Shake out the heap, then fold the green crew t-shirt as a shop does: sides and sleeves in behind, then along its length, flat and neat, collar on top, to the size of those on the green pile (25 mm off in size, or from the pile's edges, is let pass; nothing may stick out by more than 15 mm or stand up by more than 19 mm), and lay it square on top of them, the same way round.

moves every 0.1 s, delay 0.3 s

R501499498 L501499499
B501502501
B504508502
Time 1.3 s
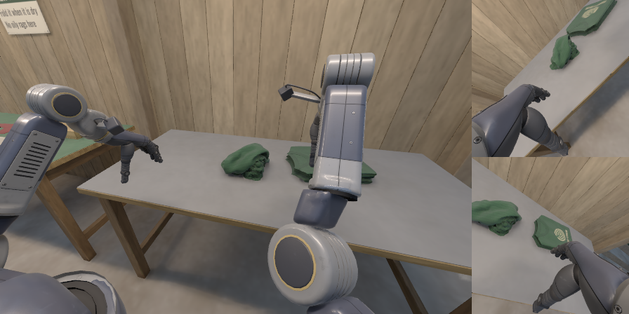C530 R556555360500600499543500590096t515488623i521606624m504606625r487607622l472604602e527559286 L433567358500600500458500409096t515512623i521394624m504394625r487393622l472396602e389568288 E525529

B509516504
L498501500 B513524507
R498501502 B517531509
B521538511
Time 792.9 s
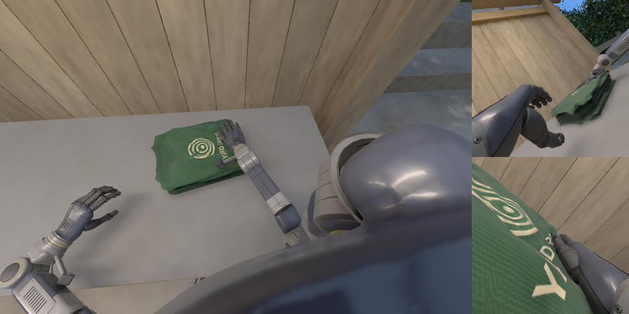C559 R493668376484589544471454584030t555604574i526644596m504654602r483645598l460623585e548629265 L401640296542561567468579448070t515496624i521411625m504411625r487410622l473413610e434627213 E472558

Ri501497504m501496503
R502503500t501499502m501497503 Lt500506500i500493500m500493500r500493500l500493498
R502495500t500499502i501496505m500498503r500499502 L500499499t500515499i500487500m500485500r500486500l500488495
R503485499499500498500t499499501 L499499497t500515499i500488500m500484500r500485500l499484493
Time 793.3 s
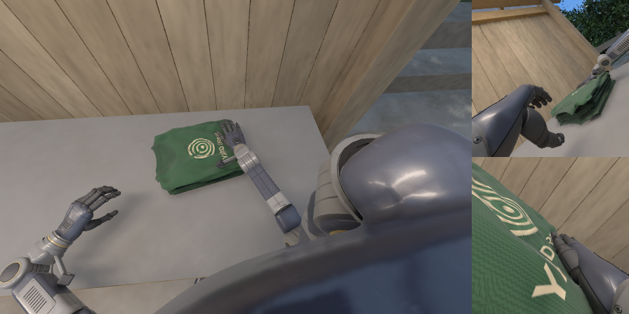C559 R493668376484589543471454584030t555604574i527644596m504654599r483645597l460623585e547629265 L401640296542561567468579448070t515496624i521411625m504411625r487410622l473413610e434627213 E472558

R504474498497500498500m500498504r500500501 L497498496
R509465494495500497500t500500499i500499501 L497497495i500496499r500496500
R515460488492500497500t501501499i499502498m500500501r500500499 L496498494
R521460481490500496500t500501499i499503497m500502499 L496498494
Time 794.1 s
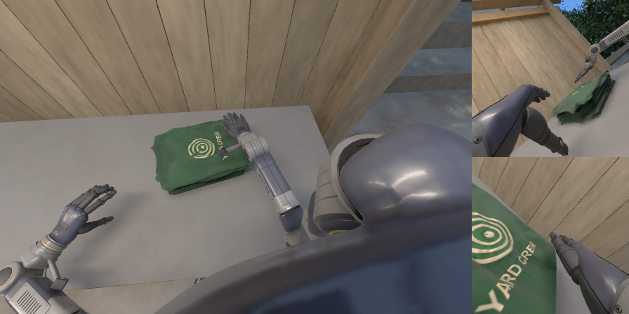C559 R500649370489594531468467589028t555604575i527643598m505652603r483643600l460623585e548629264 L399639293542561567468579448096t515512623i521395624m504394625r487393622l472396602e433627212 E472558

R532473477493500497500i500500499m500501498 L496498494
R533476477493500498500 L496498494
R532480478494500498500t501500500r500499500 L496498495
R527485482495500498500m500501498r500503496 L497498496
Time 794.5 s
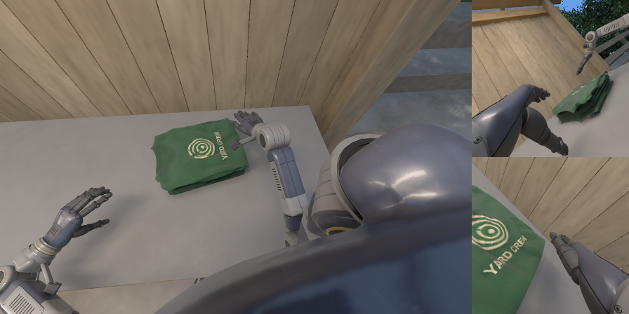C559 R512635360494598518467481592030t556604574i527644597m505654602r483642602l460623585e547629263 L397638291542562566467579448096t515512623i521394624m504394625r487393622l472396602e431626212 E472558

R521490487496500499500t499500500m500502497 L498498497
R514494491497500499500 L499499498
Rm500503497
hold
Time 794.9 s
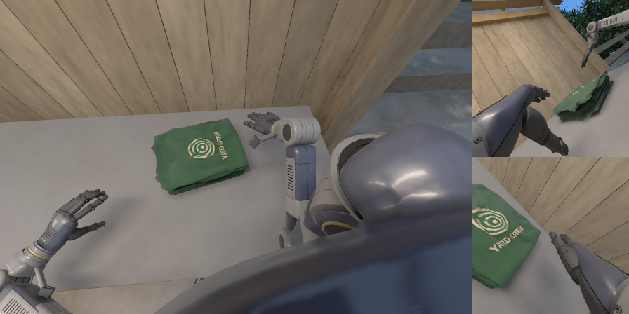C559 R525626350497599510466490593029t557603574i527643597m505652604r483640603l460623585e542629265 L395638289543562566467579448096t515512623i521394624m504394625r487393622l472396602e430626211 E472558

Rm500503496r500499500 L501499499
Rr500503496
Rm500500499
Rm500499501
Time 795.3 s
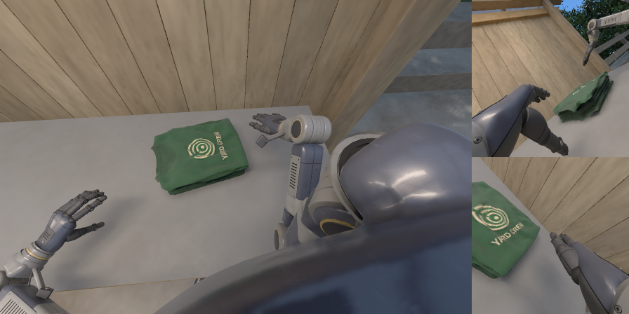C559 R528624348498600508466492594030t555604574i527643596m505653603r483642601l460623585e540629266 L395638288542562566467579448096t515512623i521394624m504394625r487393622l472396602e430626211 E472558

hold
hold
hold
hold
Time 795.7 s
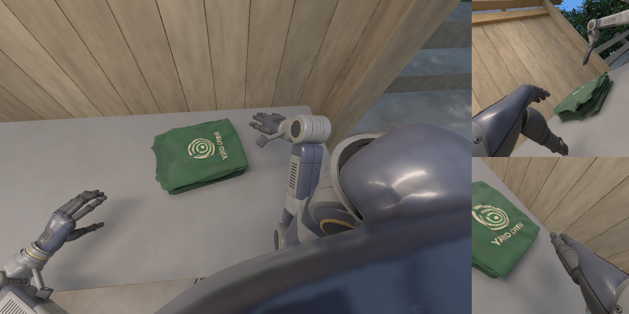C559 R528624348498600507466492594030t555604574i527643596m505654601r483642602l460623585e539629266 L395638288542562566467579448096t515512623i521394624m504394625r487393622l472396602e430626211 E472558

hold
hold
hold
hold
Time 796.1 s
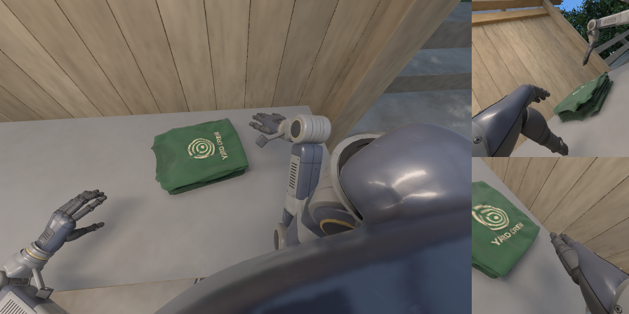C559 R528624348498600507466492594030t555604574i527643596m505653602r483642601l460623585e539629266 L395638288542562566467579448096t515512623i521394624m504394625r487393622l472396602e430626211 E472558

hold
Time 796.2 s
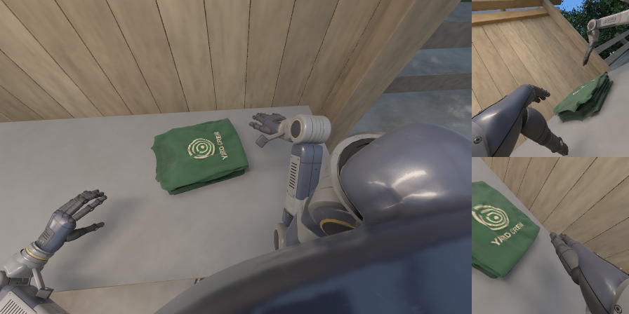C559 R528624348498600507466492594030t555604574i527643596m505653602r483642601l460623585e539629266 L395638288542562566467579448096t515512623i521394624m504394625r487393622l472396602e430626211 E472558

hold
hold
hold
hold
hold
Rr500499500
Rr499503496
hold
hold
hold
Rr500503496
done
